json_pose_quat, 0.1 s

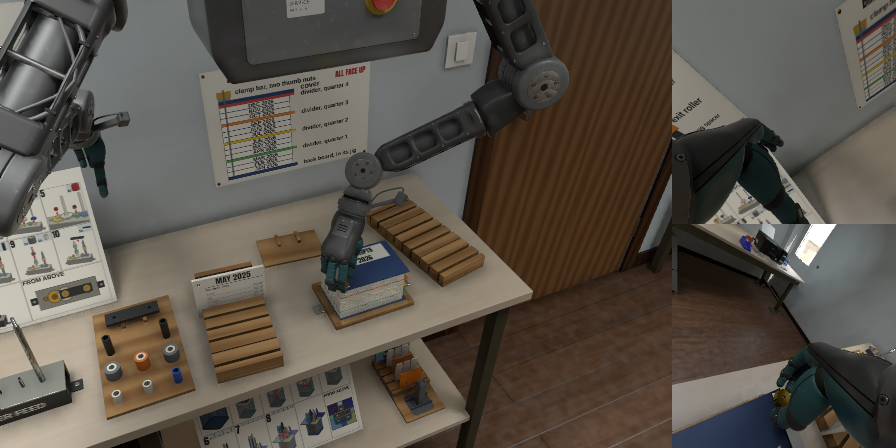R 3 -55 112, 3 1 -100, -64 77 -1, 30, tips 15 24 125, 24 69 125, 6 69 125, -10 40 66. L 284 347 295, 0 0 -100, -100 0 0, 96, tips 15 12 123, 21 -106 124, 4 -106 125, -13 -107 122. Base. Camera -777 295 915, 73 -31 -61, -39 -92 0
{"right": {"position": [0.003, -0.055, 0.112], "rotation": [0.017, -0.341, 0.940, -0.002], "gripper": 0.030, "thumb": [0.015, 0.024, 0.125], "index": [0.024, 0.069, 0.125], "middle": [0.006, 0.069, 0.125], "ring": [-0.010, 0.040, 0.066]}, "left": {"position": [0.284, 0.347, 0.295], "rotation": [0.001, -0.707, 0.707, 0.000], "gripper": 0.096, "thumb": [0.015, 0.012, 0.123], "index": [0.021, -0.106, 0.124], "middle": [0.004, -0.106, 0.125], "ring": [-0.013, -0.107, 0.122]}, "base": [0.000, 0.000, 0.000]}

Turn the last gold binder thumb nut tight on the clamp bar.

{"right": {"position": [0.004, -0.055, 0.112], "rotation": [0.017, -0.551, 0.834, 0.002]}}
